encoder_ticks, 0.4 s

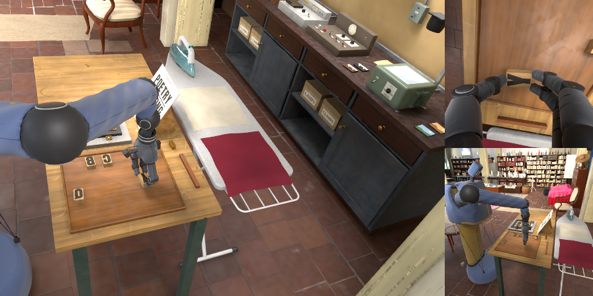R joints 113 41 -122 105 -70 12 51, 762 -276 942, 0 -1 -100, -19 98 -1, 46, tips 0 -35 176, 15 34 178, -15 34 178. Torso joints 677. Base. Camera 506 -1172 1917, 40 65 -64, 91 -38 18
3334,2510,661,3242,1249,2180,2625,46,0,-35,176,15,34,178,-15,34,178,677,0,0,2048

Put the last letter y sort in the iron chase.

3334,2434,681,3315,1265,2162,2594,31,0,-25,174,15,25,176,-15,26,177,677,0,0,2048
